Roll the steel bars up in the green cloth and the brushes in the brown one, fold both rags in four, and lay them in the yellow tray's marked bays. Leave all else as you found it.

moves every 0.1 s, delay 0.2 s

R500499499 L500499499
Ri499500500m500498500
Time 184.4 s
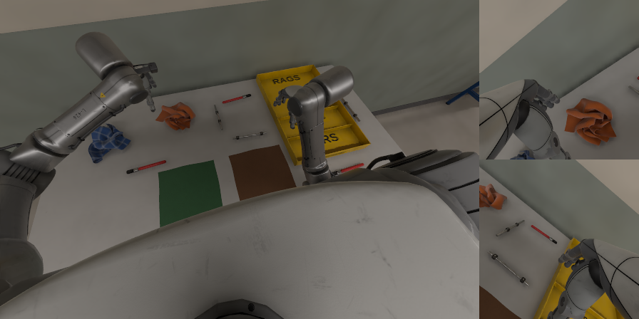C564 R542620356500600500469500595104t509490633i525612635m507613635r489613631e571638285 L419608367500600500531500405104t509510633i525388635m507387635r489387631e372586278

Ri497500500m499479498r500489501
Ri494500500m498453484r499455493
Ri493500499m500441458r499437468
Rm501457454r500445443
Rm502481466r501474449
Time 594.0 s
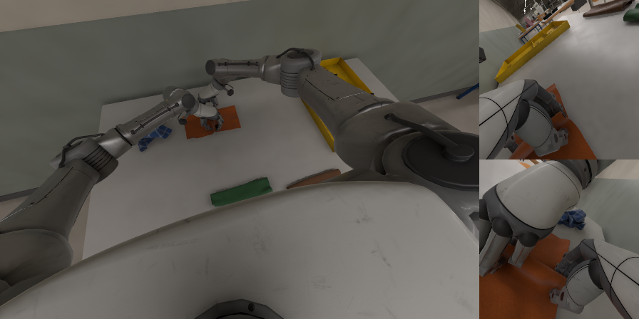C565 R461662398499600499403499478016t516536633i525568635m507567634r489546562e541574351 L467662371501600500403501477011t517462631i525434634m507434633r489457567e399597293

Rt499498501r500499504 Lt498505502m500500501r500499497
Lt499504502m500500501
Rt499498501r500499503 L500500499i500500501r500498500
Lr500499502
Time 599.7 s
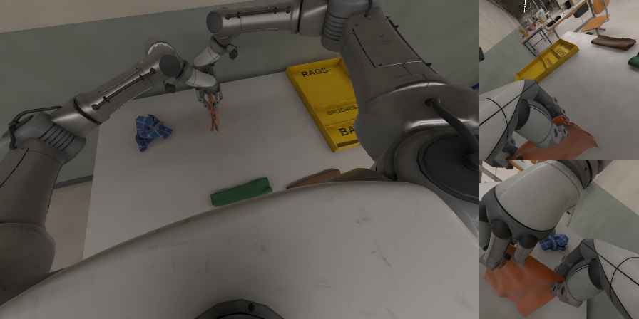C565 R465620393500600500402500478000t518545633i525561635m507558634r489546560e560545356 L472620366500600500403500477000t517459633i526442635m506442635r489454561e389578297

Rt501512495 Lt501486495
Rt501512495 Lt501486495
Rt501512495 Lt501486495
Rt501512495 Lt501486495
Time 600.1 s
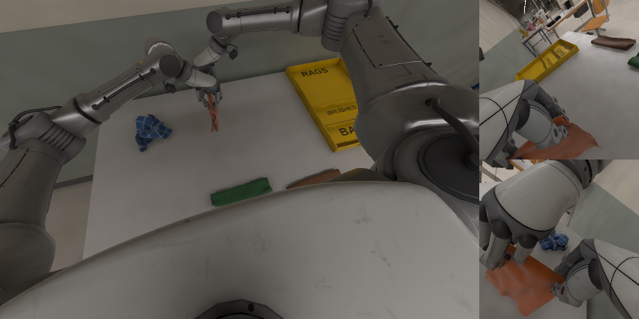C565 R465620393500600500402500478000t518545633i525560635m507558634r489546560e560545356 L472620366500600500403500477000t517459633i526442635m506442635r489454561e389578297

Rt501512496 Lt501486495
Rt501512496 Lt501486495
R501500498t501512496 L501500499t501486495
R503501498t501512495 L503501498t501486495
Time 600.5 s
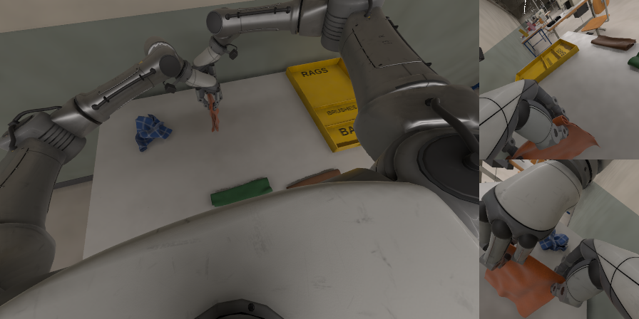C565 R465620393500600500402500478000t518545633i525561635m507558634r489546560e560545356 L472620366500600500403500477000t517459633i526442635m506442635r489454561e389578297

R506503498t501512495m500493497 L506503498t501486495
R508504498t501512495 L508505498t501486495
R510506497t501512495 L511507497t501486495
R513508497t501512496m499493497 L513508497t501486495
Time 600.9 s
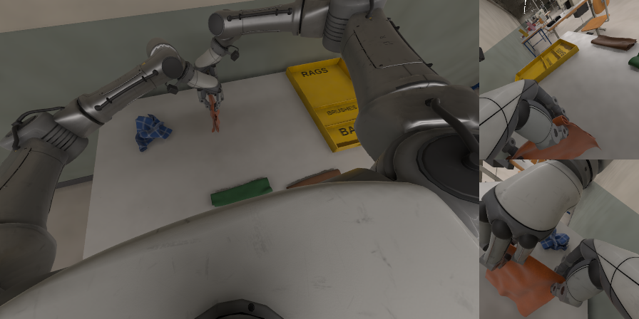C565 R468622393500600500402500478000t518545633i525560635m507558635r489546560e562546356 L474622366500600500403500477000t517459633i526442635m506442635r489454561e391579298

R515509498t501512496 L514508498t501486495
R516509499500500501500t501512496 L515509499t501486495
R517509499500500502500t501512495i499491497 L517510499t501486495
R517510499t501512495 L517510500t501486495
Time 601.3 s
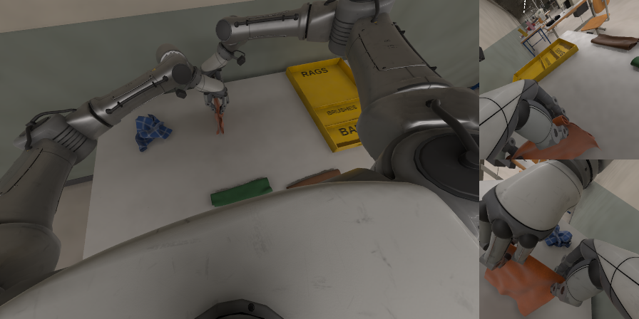C565 R473626393499600500402499478000t518545633i525560635m507558635r489546560e567548355 L480626366500600500403500477000t517459633i526442635m506442635r489454561e395582299

R518510500499500502500t501512495 L518510500t501486495
R518510501499500503500t501512495e509511498 L517510501t501486495
R519512501499500503500t501513495 L518511500t501486495
R518512502499500503500t501513495 L517511501500500501500t501486495
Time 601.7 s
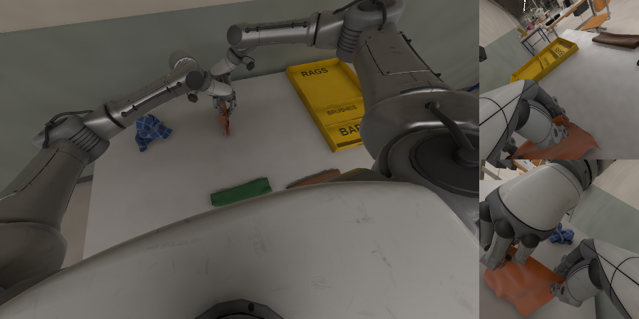C565 R481630393496600499403495478000t518545633i526560635m507558635r489546560e573551354 L487630367500600500403500477000t517459633i526442635m506442635r489454561e400584301

R518513501499500503500t501513495 L518512501t501486495
R518513501499500504500t501513495 L518513501500500501500t501486495
R518514501499500504500t501513495 L517514501t501486495
R517514501499500504500t501513495 L517514501501500502500t501486495
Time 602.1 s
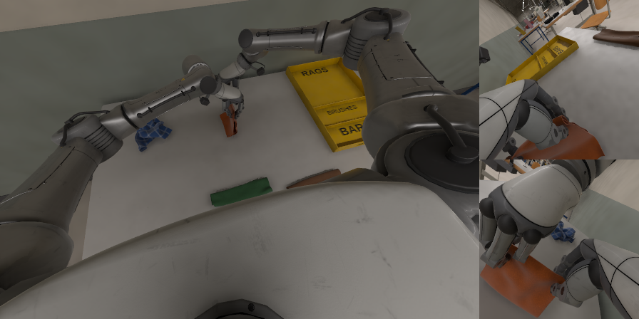C565 R488636395491600498403490478000t518545633i526560635m507558635r489546560e579556352 L495636368499600499403498477000t517459633i526442635m506442635r489454561e408586303

R517514502499500504500t501513495 L516514501t501486495
R517514501499500504500t501513495 L517514501500500501500t501486495
R518514502499500504500t501513495e504517495 L517514501500500501500t501486495
R517514502499500505500t501513495e503516495 L516513502500500502500t501486495
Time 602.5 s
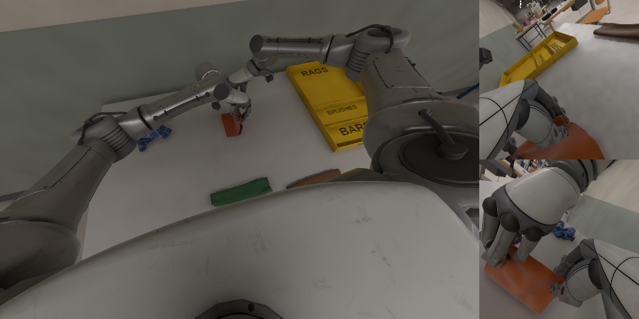C565 R495642396484599496404484478000t518545633i526560635m507558635r489546560e584563349 L502642369497600499403496477000t517459633i526442635m506442635r489454561e415589305

R517513502500500505500t501513495 L515512502t501486495
R516513501499500504500t501513495 L515512502500500501500t501486495
R516512502499500504500t501513495 L515511501501500501500t501486495
R514511502499500505500t501513495 L515510502501500501500t501486495
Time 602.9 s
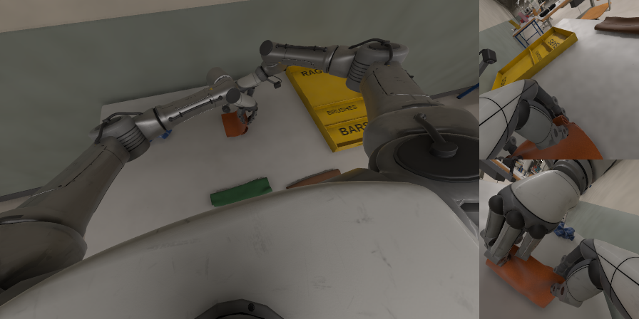C565 R503648397478597495405477478000t518545633i526560635m507558635r489546560e587569346 L508648370494600498403494477000t517459633i526442635m506442635r489454561e424590307

R514510502499500505500t501513495 L514510501500500501500t501486495
R514510501499500505500t501513495 L514510501500500502500t501486495
R514510502499500504500t501513495 L513510502t501486495
R514510502499500504500t501513495 L513509502500500501500t501486495
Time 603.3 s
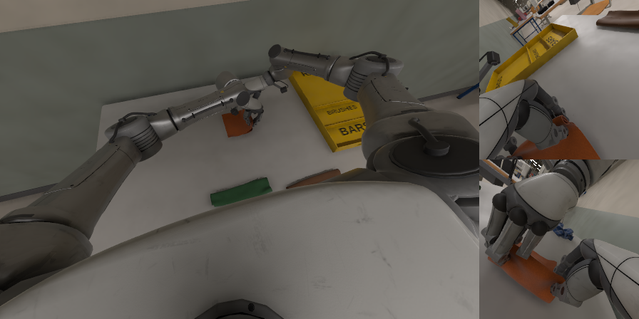C565 R509653398471595493407470479000t518545633i526560635m507558635r489546560e588576344 L514653371492600498403492477000t517459633i526442635m506442635r489454561e432591307

R512509502499500504500t501513495 L512508501500500501500t501486495e520496503
R510507500499500503500t501513495 L510506500t501486495e516494504
R508505500500500502500t501513495 L507504500501500501500t501486495e513492505
R506503500500500501500t501513495 L505503500t501486495e511492504
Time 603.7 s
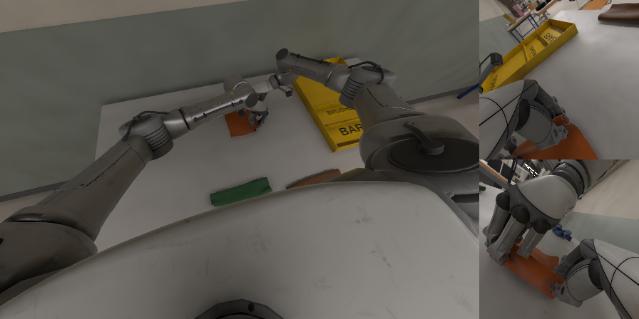C565 R513657399465593492409464479000t518545633i526560635m507558635r489546560e587580342 L519657373490599497403490477000t517459633i526442635m506442635r489454561e439589308

R503502499500500501500t501513495 L503501499t501486495
Rt501513495 Lt501486495
Rt501513495 Lt501486495
Rt501513495 Lt501486495
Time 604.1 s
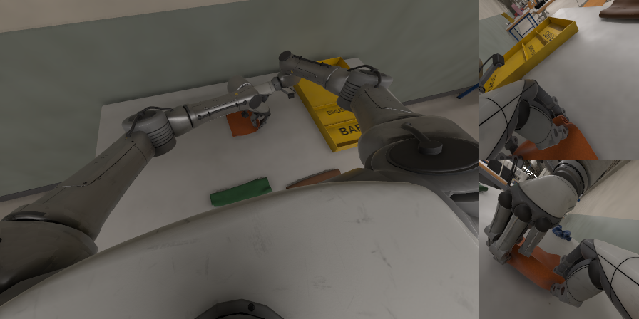C565 R515659400463593492410462479000t518545633i526560635m507558635r489546560e586582342 L521658373490599498403490477000t517459633i526442635m506442635r489454561e441587309

Rt501513495 Lt501486495
Rt501513495 Lt501486495
Rt501513495 Lt501486495
R499498499t501513495 L499499498t501486495
Rt501513495 Lt501486495
Rt501513495 Lt501486495
Rt501513495 Lt501486495
Rt501513495 Lt501486495
Rt501512496 Lt501486495i498507497m500507497
R500498499501500498500t499502498i499500499m500502498r500499503 L501498498t500496498i499499499m500499499r500501502e504496502
R501498499501500497500t497486501i500513501m500515501r500497507 L502498499500500499500t498511500i500485500m500485500r500501506e504494503
R503497499501500496500t496476501i500520500m500522500r500499508 L502498499t497520501i500483500m500479500r500503510e505493503
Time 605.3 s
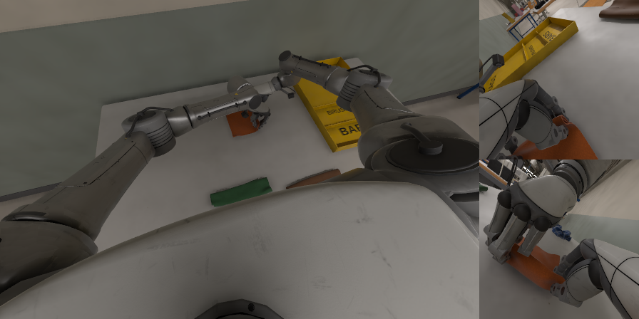C565 R515658400464593492410463479000t518545633i526560635m507558635r489546560e586582342 L521658373490599498403490477000t517459633i526442635m507442635r489454561e441587310

R503498499501500496500t496476501i500520500m500521501r500499506 L502498499500500499500t496522501i500478500m500478500e505493503
R503497499501500496500t498486500r500499505 L503498499501500498500t498514500i499487500m500488500e505494504
R502498499501500495500t499495500i500504500m500504500r500499503 L503498499t499505500e505494503
R502498499501500495500 L503498499i500499500e506494502
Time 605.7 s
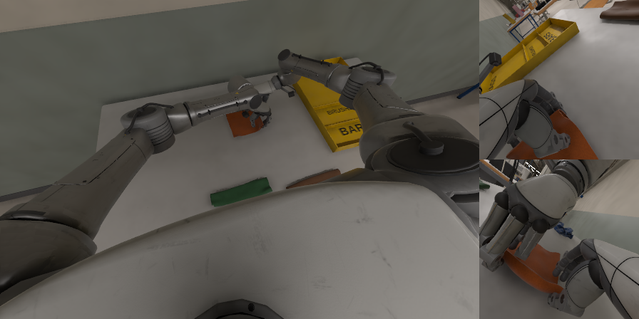C565 R517658400469595493408468478041t514522634i525580635m507580635r489544569e588579343 L523658373491600498403491477040t514478634i526422635m507420635r489457570e441584311

R502497499501500496500 L503498499500500499500e507494503
R503498499501500496500e498494504 L503499499500500498500e506495502
R503498499501500496500 L503498500e505494501
R502498500501500496500 L502498499501500499500e506495502
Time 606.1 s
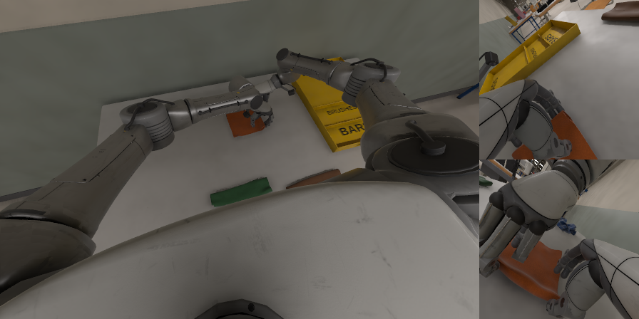C565 R518658401475597494406474478046t514520634i526582635m507582635r489544571e589576343 L524658374493600498403493477046t513480634i526418635m507418635r489457571e442582312

R502497499501500496500 L502498499501500499500e506495502
R502497499502500496500 L503498499e507495502
R503498499502500496500 L503498499500500499500e507496501
R503498499501500495500 L503497499500500498500e506496501
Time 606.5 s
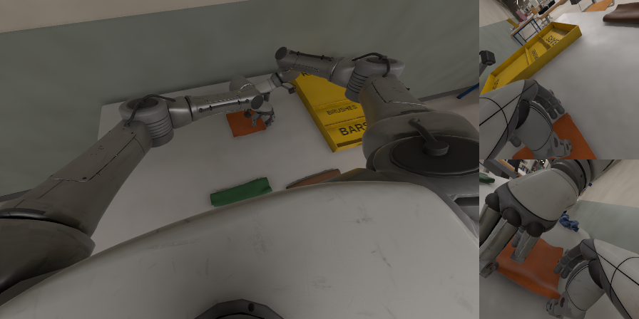C565 R520658401480598495405480478046t514520634i526581635m507582635r489544571e589574344 L526658374495600499403495477046t513480634i526418635m507418635r489457571e443579313

R502497499501500496500 L502497499e506496501
R501496499501500497500 L502497499e506497500
R502495499 L502495499501500499500e504499501
R504492499500500498500 L504492499501500498500e503498501
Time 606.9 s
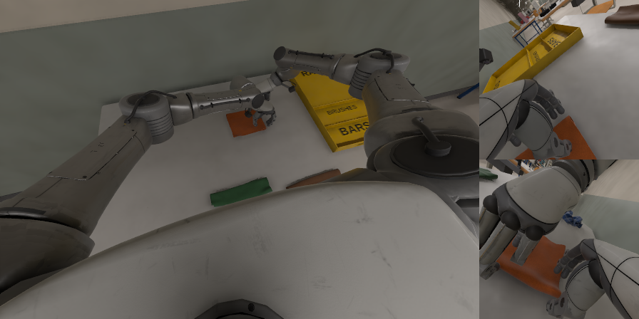C565 R521657402486599497404486478046t514520634i526581635m507582635r489544571e590571344 L527657374496600499403496477046t514480634i526418635m507418635r489457571e444577314

R505489500500500498500 L504489499e504497501
R505487500501500497500 L505487499500500498500
R504486499 L504486499
R502483499501500498500 L502483499
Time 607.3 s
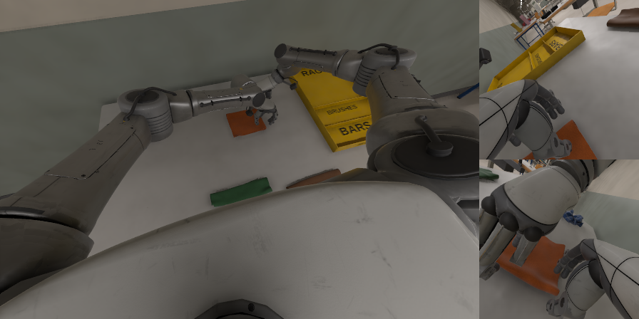C565 R523654402489599497403489478046t514520634i526581635m507582635r489544571e592568345 L529654375498600500403498477046t514480634i526418635m507418635r489457571e444575314

R500479499 L499480498501500499500
R498476498 L498477498
R497477498 L497477498
R497481498 L497481498
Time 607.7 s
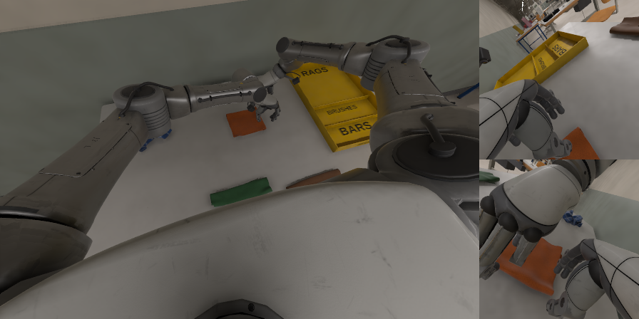C565 R524647402491600499403491477046t514520634i526581635m507582635r489544571e595563344 L530647375500600500403500477046t513480634i526418635m507418635r489457571e441572316

R498487498e497493503 L498487497
L498493498
R499497499
L499499498
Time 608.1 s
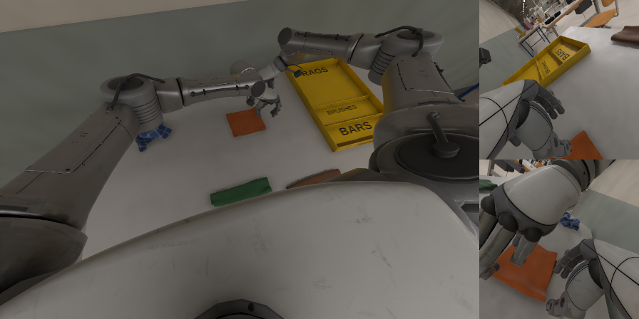C565 R523641402491600499403491477046t514520634i526581635m507582635r489544571e596559345 L529641375500600500403500477046t514480634i526418635m507418635r489457571e438569317

hold
R499498498t500501500i500499500m500499500 L498498497500499500500t500499500i500501500m500501500
R499497497500502500500 L492497495500497500500t500495499
R499496495500504500500 L483496492500494499500t501491499i499503500m500503500r500499498e478496500
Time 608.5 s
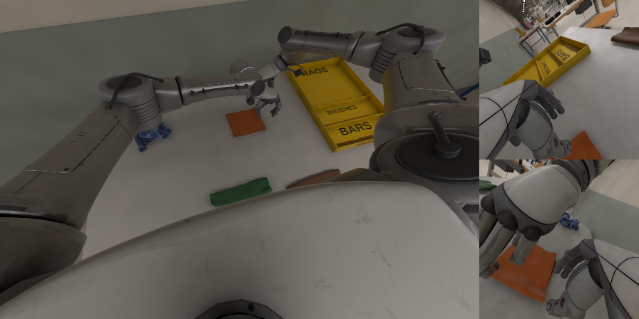C565 R523641402491600498403491477046t514520634i526581635m507582635r489544571e596559345 L529641375500600500403500477045t514480634i526419635m507418635r489457571e438569317

R498494493499507501500 L471495486500491499500t500499500i500500501m500499500r500500501
R498493492499509501500 L462494481500488498500t499503501m500500501r500500501
R498492491499511501500 L457493478500485497500i500499500
R498492490500511501500 L455493478500484497500
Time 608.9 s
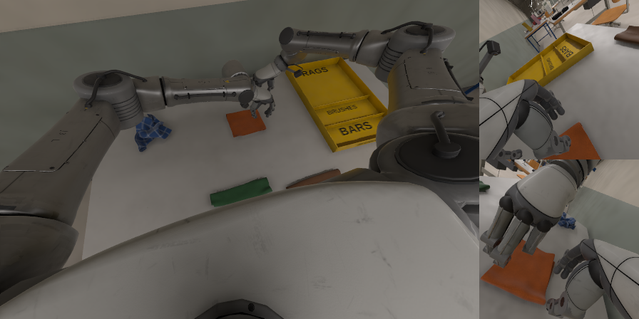C565 R523639400490600498401490487044t514521634i525581635m507581635r489544571e599557343 L518639370501600501406501465041t514477634i526419636m507419635r489457571e422566315

R498492490500511502500 L454493477500484498500t500501500
R498492490499512502500 L453493477500484498500
R498492490499512501500 L453493478500484498500
R498492490500511501500 L453493478500484498500
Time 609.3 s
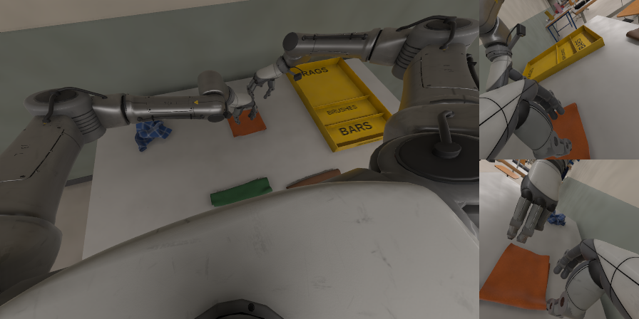C565 R522636397488599499401488503044t514521634i525581635m507581635r489544571e606552340 L500636361505600502417505444043t514479634i525419635m507419636r489457571e399573306

R497492490500511501500e506484497 L453494478500484498500e477509480
R495493489499511502500e503483498 L453494479500485498500e463510466
R490493489500511502500e499483501 L452495480500486498500e464510463
R485495488500510501500e494482504 L452496481500486499500e467508463
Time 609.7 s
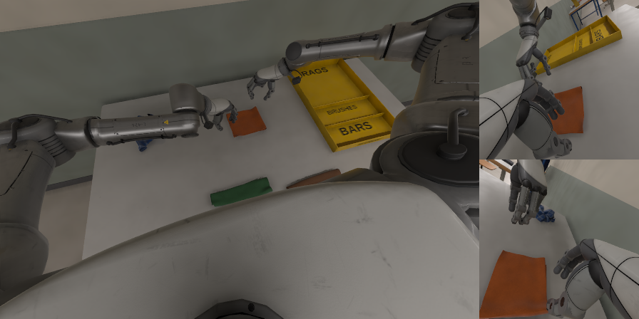C565 R521633393487599500403487520044t514521634i525581635m507581635r489544571e609545338 L481633353507600504432508427044t514479634i525419635m507419636r489457571e381578292

R477497486501507501500e488487508 L456498485500488500500e472502468
R471500484500505502500e492508506 L459499488500491500500
R464501482500505502500 L458500490501492500500
R460503481501506502500 L455500489501491500500
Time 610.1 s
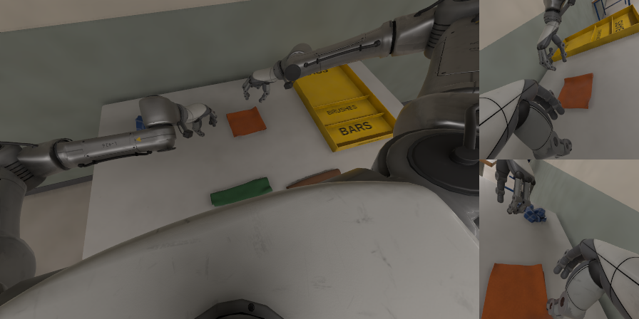C564 R513632389485599501406485531044t514521634i525581635m507581635r489544571e607541340 L463631347508599506446510416044t514479634i525419635m507419636r489457571e369580277

R456502480502506503500 L452500488501490500500
R454502480502506503500 L450500487501490500500
R454502481502506503500 L450500487501490500500e479489461
R454502481501506503500 L450500488501490500500e481486462
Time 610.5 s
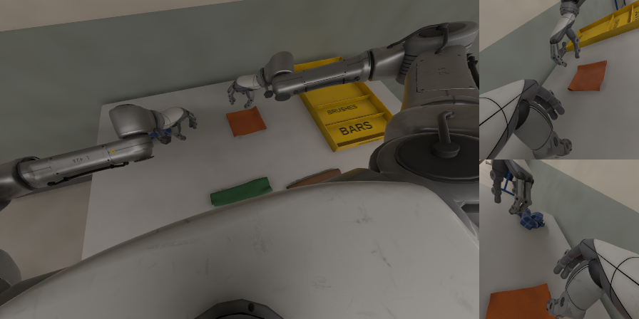C564 R495633381483598504409483538044t514521634i526581635m507581635r489544571e605560340 L443631342508599509458512410044t514479634i525419635m507419636r489457571e358578261

R455502480501506502500 L451500488501490500500e483486462
R455503480502506502500 L451500488502490500500e485487462
R455503480502506502500 L451500488502490500500
R455503480501506502500 L451499488501490500500
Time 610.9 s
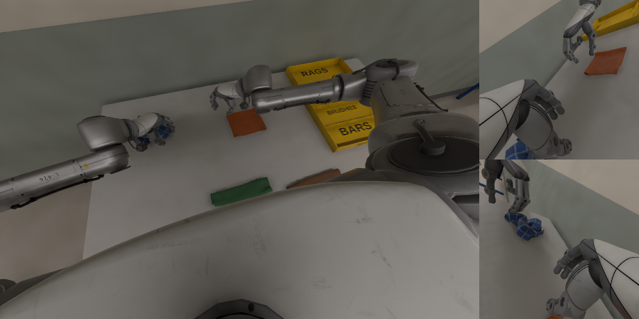C564 R476634373481598507413480545044t514521634i526581635m507581635r489544571e593579341 L422632338507599512472514405044t514479634i525419635m507419636r489457571e351573244

R455502481501506502500 L451499488501490500500
R456502481502505502500 L451500488501491500500
R457502481502505502500e457526497 L453500489501491500500
R459502481501505502500e457522496 L456499489501491500500
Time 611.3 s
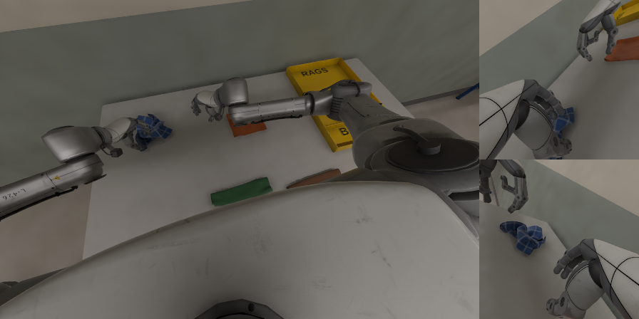C564 R457636366479597509418477552044t514521634i526581635m507581635r489544571e577593341 L402632333505599515486516402044t514479634i525419635m507419636r489457571e347567229

R467502485501505502500e464517496 L464499491501492500500
R476501489e473512496 L474499493501494500500
R486500493501502501500 L485500495501496500500
L494499498
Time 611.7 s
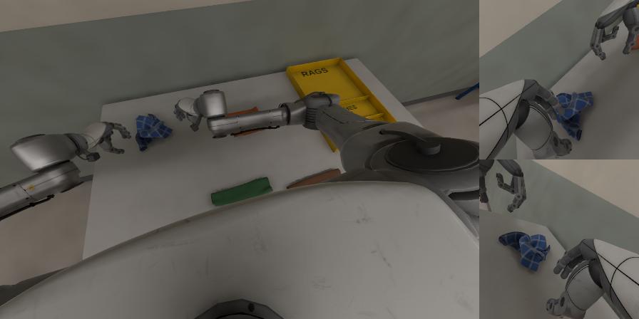C564 R442637360477597512422475557044t514521634i526581635m507581635r489544571e562600340 L386632330504598517497517401044t514479634i525419635m507419636r489457571e347561220

hold
hold
hold
hold
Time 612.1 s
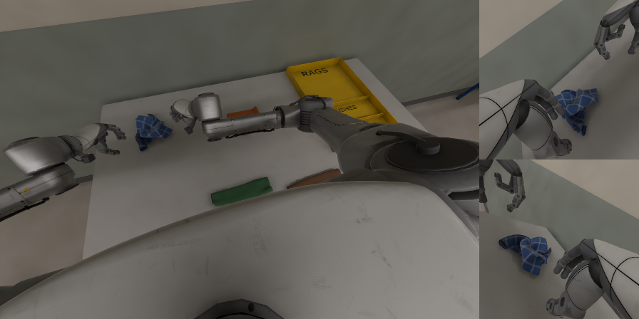C564 R440637359477597512422474557044t514521634i526581635m507581635r489544571e560601339 L384632329504598517498517402044t514479634i525419635m507419636r489457571e346561218

hold
R503500500 L503499500
hold
hold
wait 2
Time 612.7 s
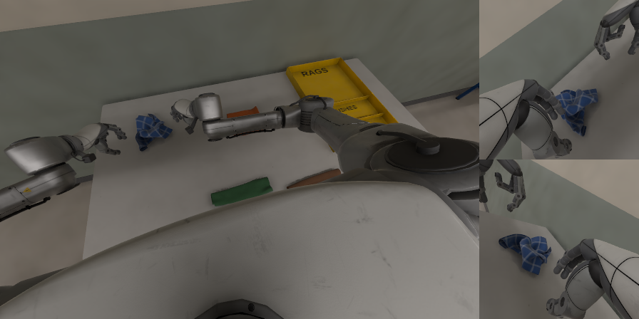C564 R441637359477597512422474557044t514521634i526581635m507581635r489544571e561601339 L384632330504598517498517402044t514479634i525419635m507419636r489457571e346562219

B500503500
B500514500
L501499499 B500529500
B500539500
B500541500
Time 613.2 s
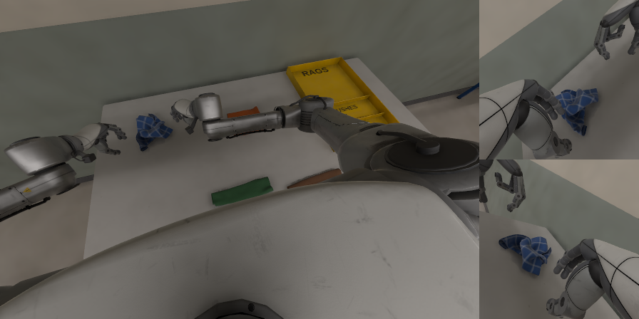C565 R440637359476596512422474557044t514521634i526581635m507581635r489544571e557601337 L383631329503598517498517402044t514479634i525419635m507419636r489457571e342562217

B500533500
B500517500
hold
hold
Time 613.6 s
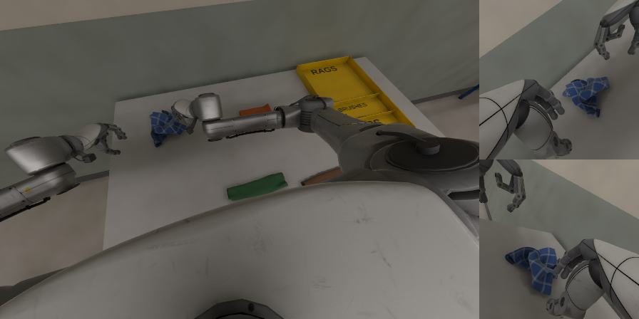C564 R442637360478597513422475557044t514521634i526581635m507581635r489544571e564601340 L385633330505598518498518402044t514479634i525419635m507419636r489457571e349562220

hold
hold
hold
hold
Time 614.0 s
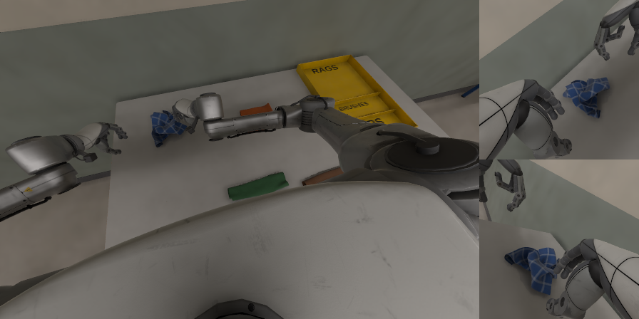C564 R440637359477596512422474557044t514521634i526581635m507581635r489544571e559601338 L384631330504598517498517402044t514479634i525419635m507419636r489457571e345562218

hold
hold
hold
hold
